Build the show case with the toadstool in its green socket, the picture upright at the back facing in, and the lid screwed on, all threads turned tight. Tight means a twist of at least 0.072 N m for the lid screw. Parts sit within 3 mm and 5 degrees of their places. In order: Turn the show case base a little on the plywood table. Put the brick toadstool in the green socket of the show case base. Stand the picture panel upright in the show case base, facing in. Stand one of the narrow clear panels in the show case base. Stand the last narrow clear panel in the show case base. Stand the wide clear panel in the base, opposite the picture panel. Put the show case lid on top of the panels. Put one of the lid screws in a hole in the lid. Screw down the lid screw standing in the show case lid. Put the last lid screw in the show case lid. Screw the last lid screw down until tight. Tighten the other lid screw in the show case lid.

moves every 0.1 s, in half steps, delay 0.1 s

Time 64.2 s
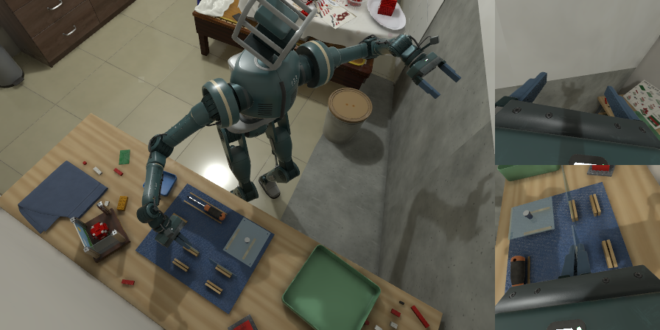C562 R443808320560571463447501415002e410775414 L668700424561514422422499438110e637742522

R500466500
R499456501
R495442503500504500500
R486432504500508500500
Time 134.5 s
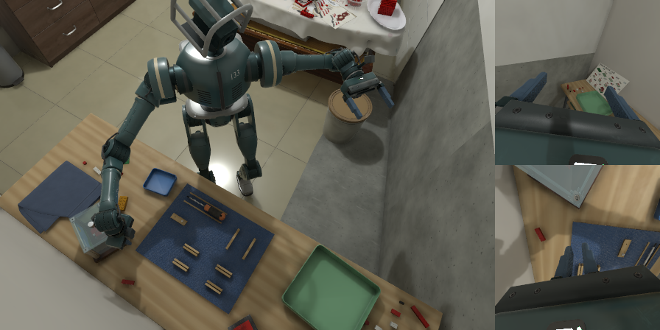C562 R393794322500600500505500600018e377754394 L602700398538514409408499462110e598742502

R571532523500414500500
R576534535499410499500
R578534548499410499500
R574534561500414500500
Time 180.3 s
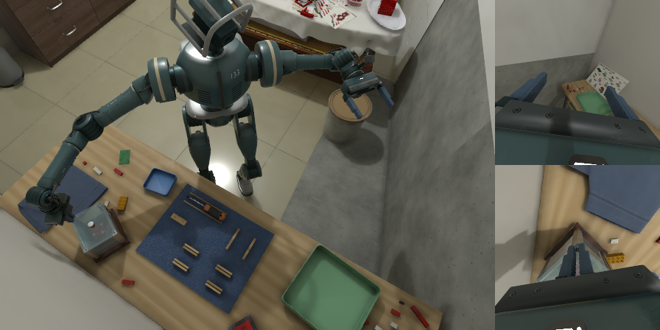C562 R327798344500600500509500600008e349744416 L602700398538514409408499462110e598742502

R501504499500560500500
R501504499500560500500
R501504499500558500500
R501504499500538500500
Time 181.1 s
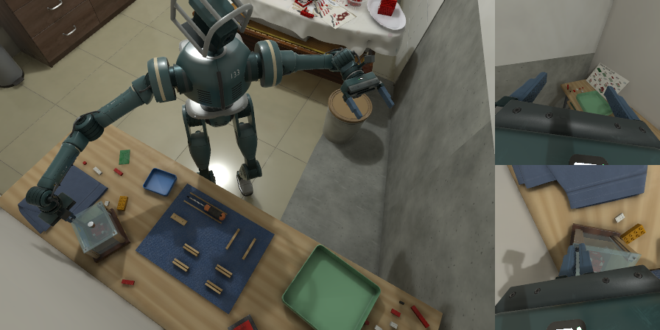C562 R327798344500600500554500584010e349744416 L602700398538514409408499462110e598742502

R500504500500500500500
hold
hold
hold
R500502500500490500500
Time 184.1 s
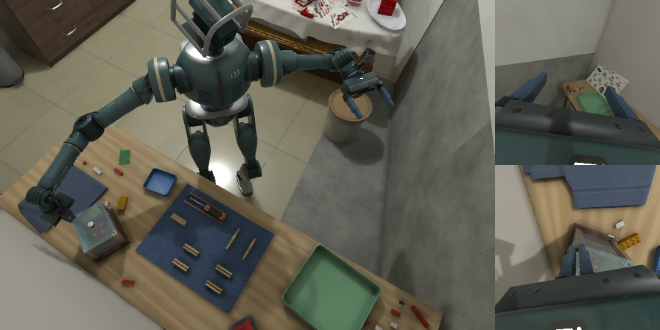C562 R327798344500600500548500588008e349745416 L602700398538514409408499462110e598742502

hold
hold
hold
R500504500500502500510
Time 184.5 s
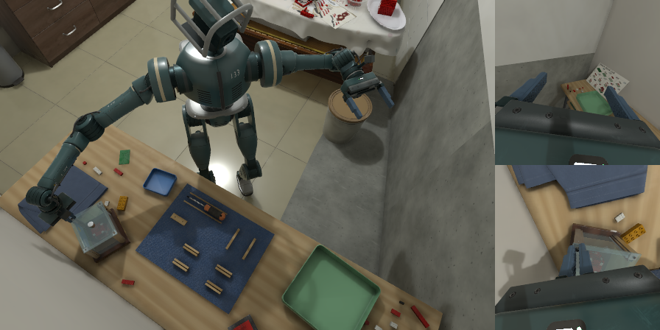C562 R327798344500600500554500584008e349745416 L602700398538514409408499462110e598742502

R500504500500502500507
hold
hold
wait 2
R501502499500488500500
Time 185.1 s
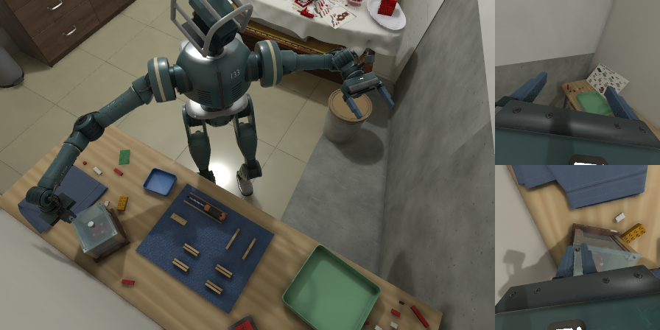C562 R327798344500600500554500584015e349745416 L602700398538514409408499462110e598742502

R501500499500472500500
R500500500500442500500
R497500500500414500500
R499502499500398500500
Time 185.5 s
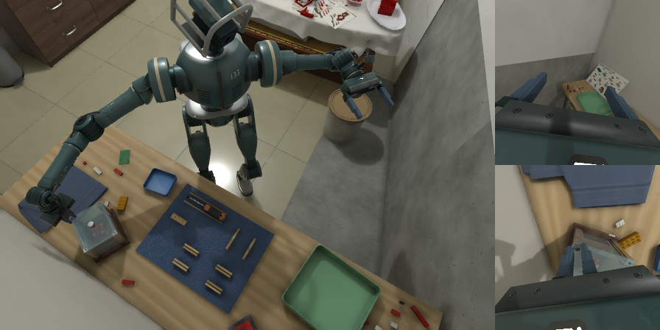C562 R327798344500600501526500597015e349744416 L602700398538514409408499462110e598742502

R500504500500402500500
R500504500499438501500
R500504500499476501500
R499504499500496500500
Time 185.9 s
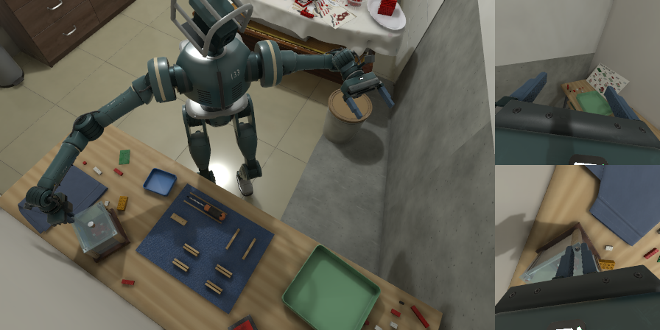C562 R327798344500600500471500596015e349744416 L602700398538514409408499462110e598742502

hold
hold
R499504499500502500485
hold
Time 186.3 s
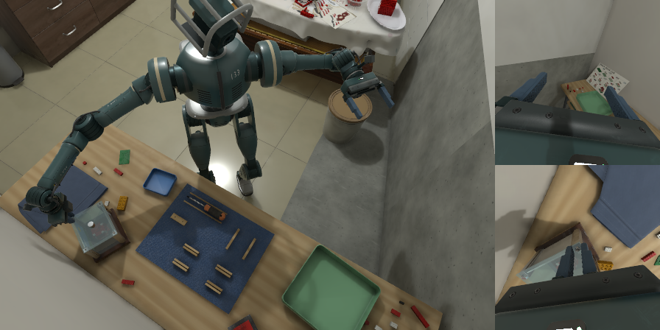C562 R327798344500600500470500595015e349744416 L602700398538514409408499462110e598742502

hold
hold
hold
hold
R501504499500508500500
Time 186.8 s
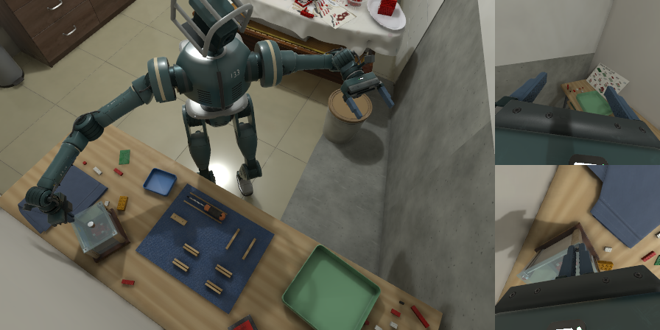C562 R327798344500600501470499595008e349744416 L602700398538514409408499462110e598742502

R501504499500528500500
R501504499500548500500
R501504499500558500500
R501504499500560500500
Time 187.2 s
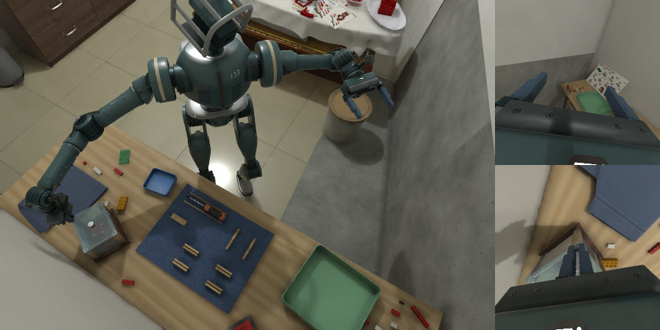C562 R327798344500600501493499600008e349744416 L602700398538514409408499462110e598742502

R501504499499560499500
R501504499499560499500
R501504499500560500500
R501504499500556500500
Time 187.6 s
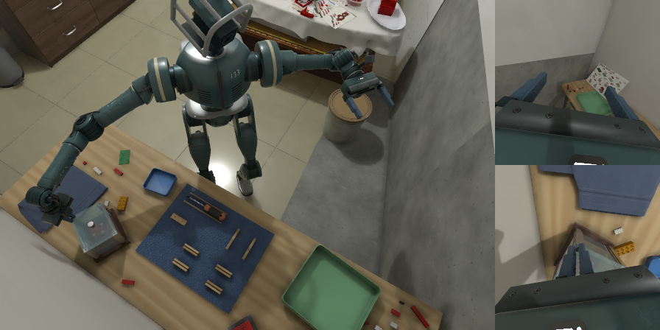C562 R327798344500600500535500594008e349744416 L602700398538514409408499462110e598742502

R501504499500536500500
hold
hold
R501504499500502500510
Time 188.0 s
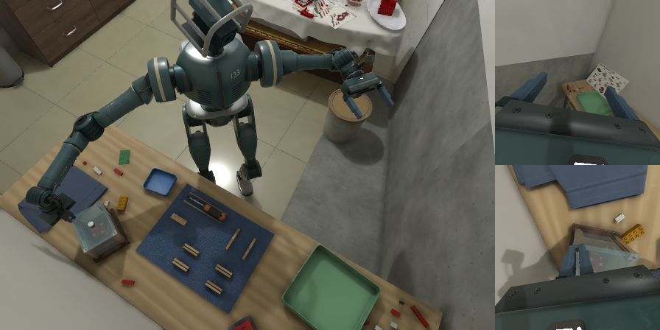C562 R327798344500600501553500585008e349745416 L602700398538514409408499462110e598742502

R501504499500502500507
hold
hold
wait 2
R501502501500490500500
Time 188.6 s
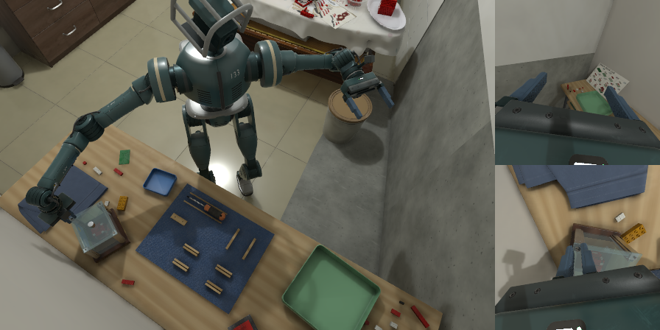C562 R327798344500600500554500584015e349745416 L602700398538514409408499462110e598742502

R501500501500472500500
R500500500500442500500
R497500500500414500500
R500502500500400500500
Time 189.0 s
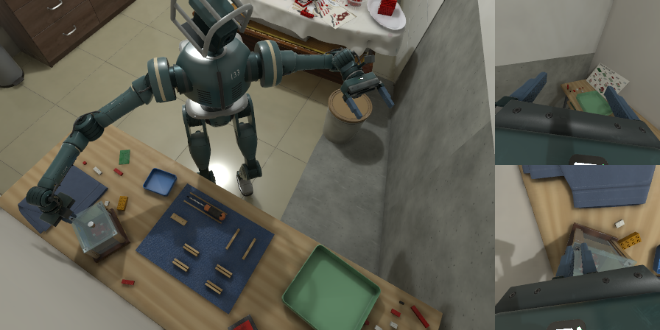C562 R327798344500600500526500597015e349744416 L602700398538514409408499462110e598742502

R500504500500404500500
R500504500500438500500
R497504500500476500500
hold
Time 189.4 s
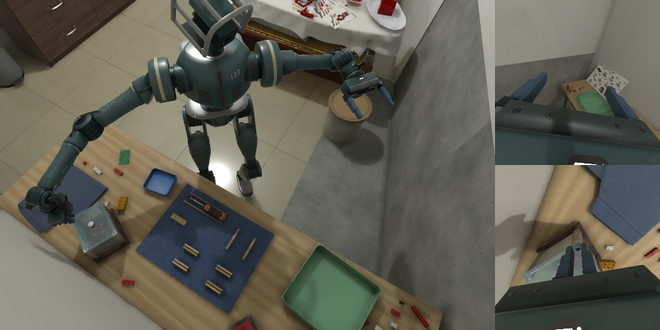C562 R328798344500600501471500596015e349744416 L602700398538514409408499462110e598742502

hold
R500504500500500500485
hold
hold
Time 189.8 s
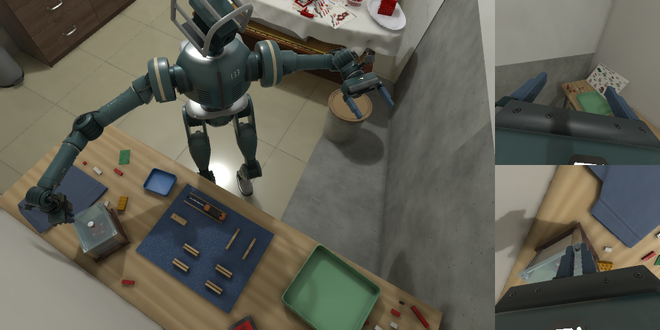C562 R327798344500600500470500595009e349744416 L602700398538514409408499462110e598742502

R501504499500502500500
hold
R501504499500502500500
R501504499500508500500
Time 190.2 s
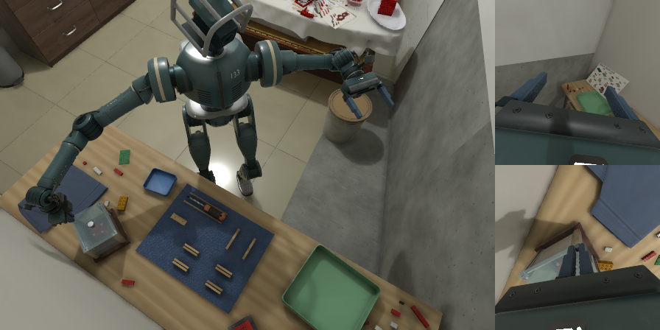C562 R327798344500600500471500596008e349744416 L602700398538514409408499462110e598742502

R501504499500528500500
R501504499500548500500
R501504499500558500500
R501504499500558500500
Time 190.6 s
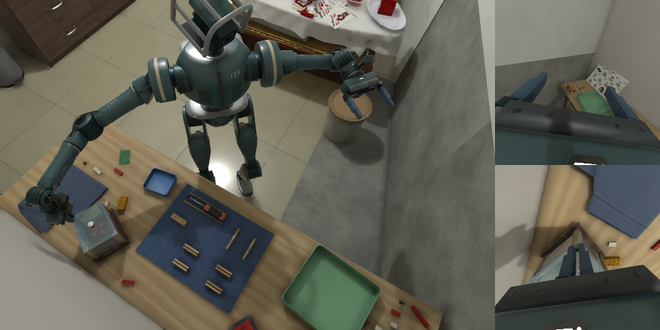C562 R327798344500600501499499600008e349744416 L602700398538514409408499462110e598742502

R501504499500558500500
R501504499499560499500
R501504499499560499500
R501504499500556500500
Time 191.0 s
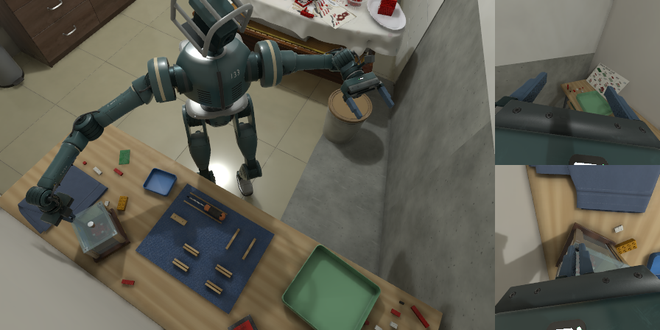C562 R327798344500600500540500592008e349744416 L602700398538514409408499462110e598742502

R501504499500538500500
hold
hold
hold
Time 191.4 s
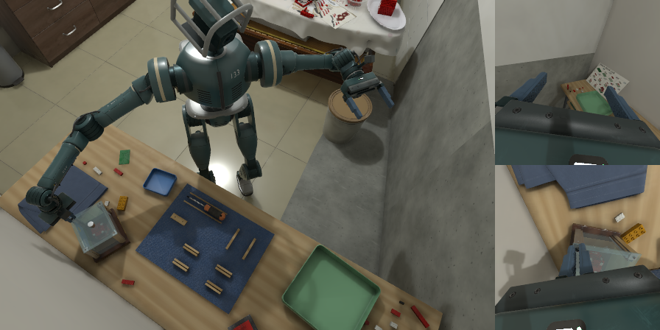C562 R327798344500600500554500584008e349744416 L602700398538514409408499462110e598742502

R501504499500500500510
R501504499500500500507
hold
hold
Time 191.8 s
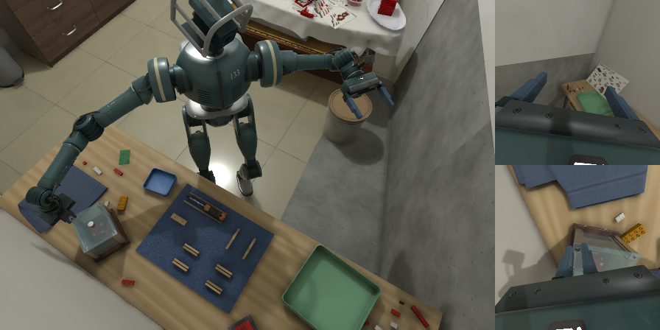C562 R327798344500600501554500584015e349744416 L602700398538514409408499462110e598742502

hold
hold
R500502500500490500500
R501500499500474500500
R499500499500442500500
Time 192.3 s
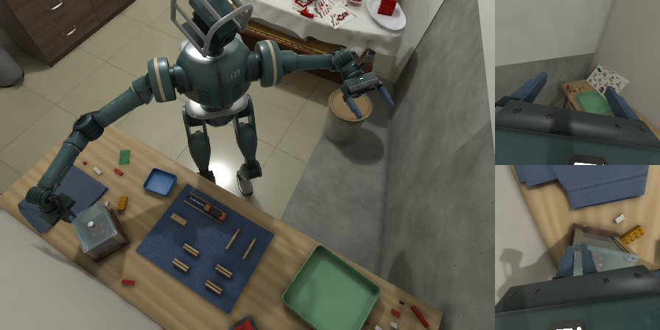C562 R327798344500600501546500589015e349744416 L602700398538514409408499462110e598742502

R499500499500412500500
R500502500500398500500
R500502500500402500500
R500504500499438501500
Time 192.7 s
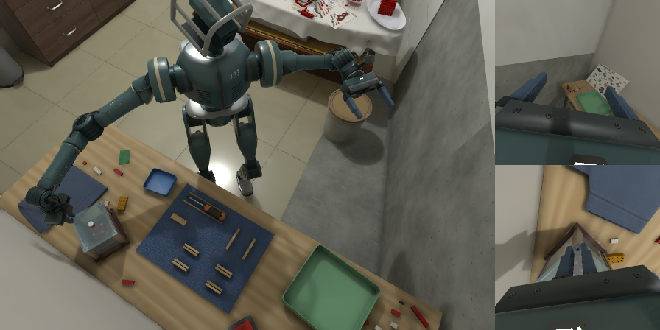C562 R327798344500600501480499598015e349744416 L602700398538514409408499462110e598742502

hold
R500504500500496500500
hold
hold
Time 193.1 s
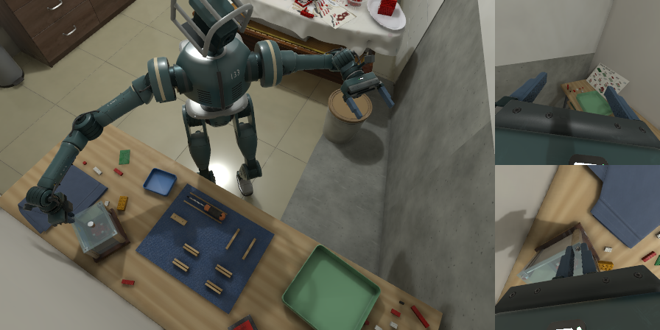C562 R327798344500600500470500595015e349743416 L602700398538514409408499462110e598742502

R499504499500502500485
hold
hold
hold
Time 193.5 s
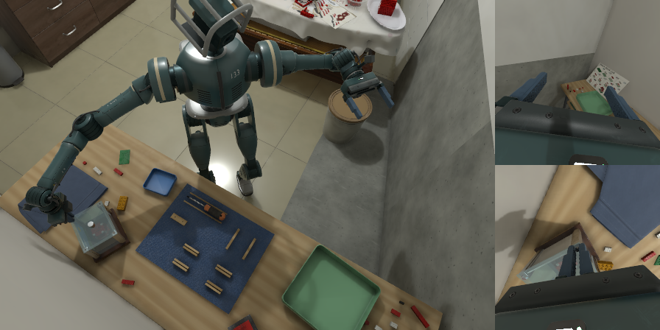C562 R327798344500600501470499595008e349743416 L602700398538514409408499462110e598742502

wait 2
R501504499500508500500
R501504499500528500500
R501504499500548500500
R501504499499558499500
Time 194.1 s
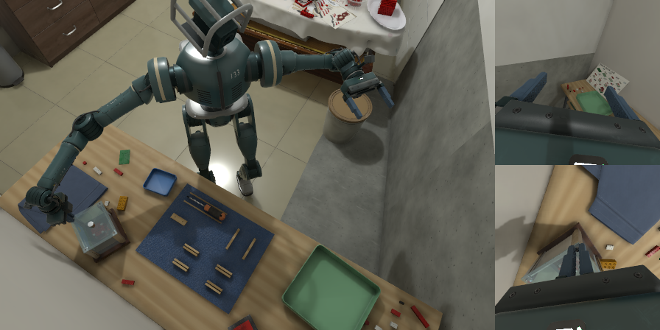C562 R327798344500600501488499599008e349744416 L602700398538514409408499462110e598742502

R501504499499560499500
R501504499500560500500
R501504499500560500500
R501504499500560500500
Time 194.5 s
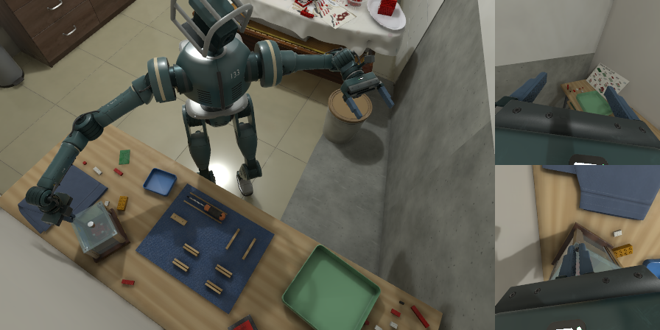C562 R327798344500600500530500595008e349744416 L602700398538514409408499462110e598742502

R501504499500556500500e503510500
R501504499500536500500
R501504499500516500500
hold
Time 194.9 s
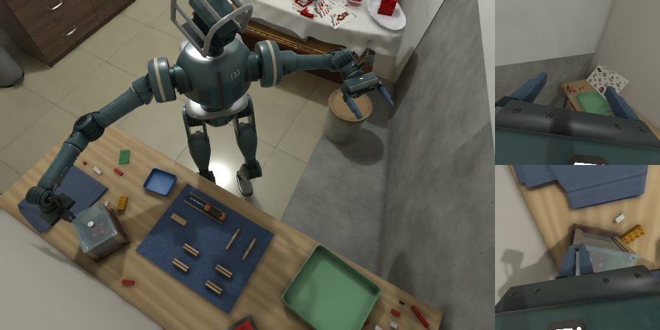C562 R327798344500600501554500584008e349745416 L602700398538514409408499462110e598742502

hold
R500504497499500499510
R501504499499500499507
hold
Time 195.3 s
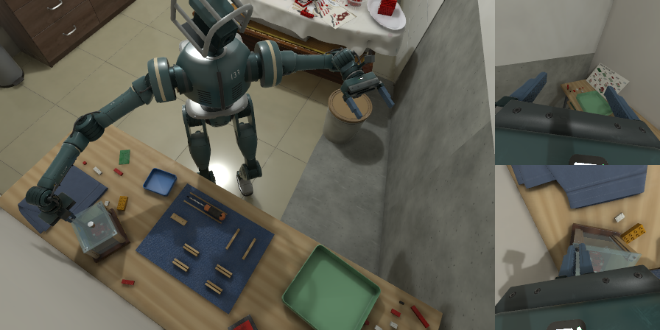C562 R327798344500600500554500584015e349745416 L602700398538514409408499462110e598742502

R501504501
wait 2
R501502501501490501500
R501500501501472501500
R500500500500442500500
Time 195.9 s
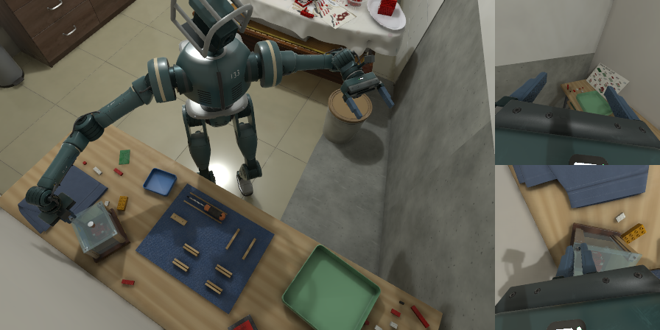C562 R327798344499600500549500587015e349745416 L602700398538514409408499462110e598742502

R500500500500414500500
R500502500500400500500
R500504500500402500500
R497504500500436500500
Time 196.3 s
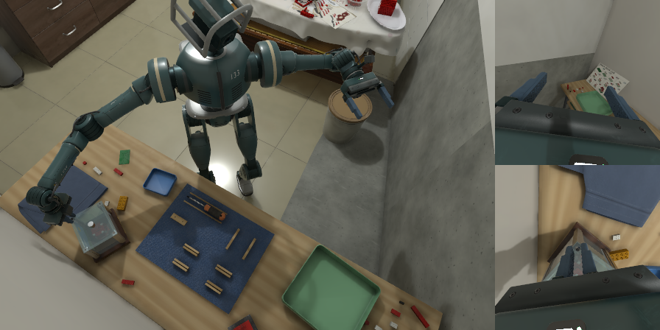C562 R328798344500600500489500599015e349744416 L602700398538514409408499462110e598742502

R497504500
hold
hold
R499504499500500500485
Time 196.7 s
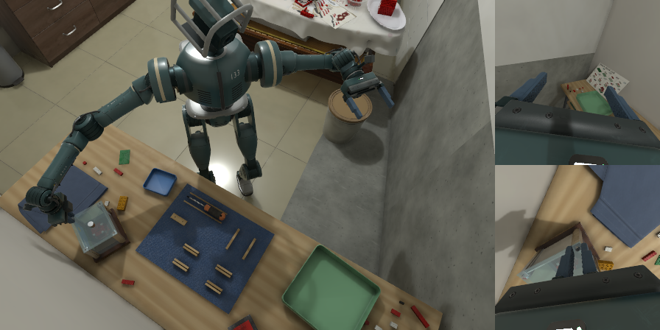C562 R327798344500600500470500596015e349744416 L602700398538514409408499462110e598742502

hold
hold
hold
R501504499499502501500
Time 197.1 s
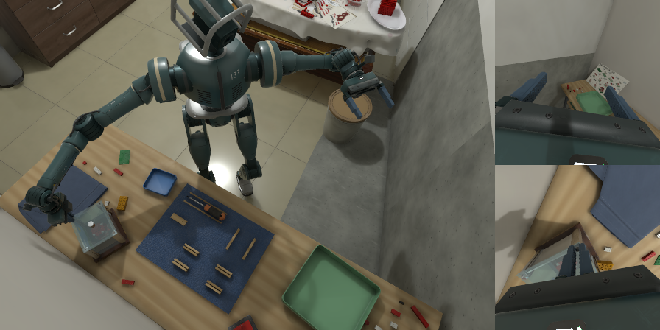C562 R327798344500600501470500595008e349744416 L602700398538514409408499462110e598742502

R501504499499504501500
R501504499500518500500
R501504499500538500500
R501504499500554500500
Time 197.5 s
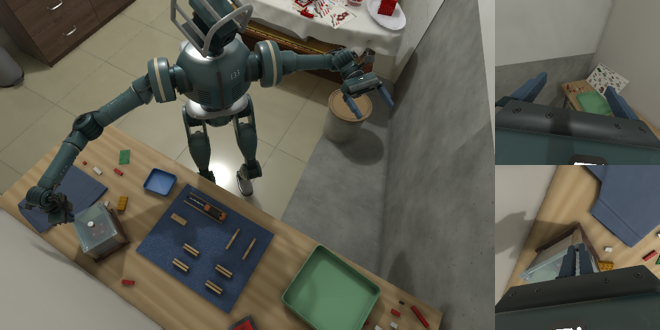C562 R327798344499600500478499598008e349744416 L602700398538514409408499462110e598742502

R501504499499560499500
R501504499499560499500
R501504499500560500500
R501504499500560500500
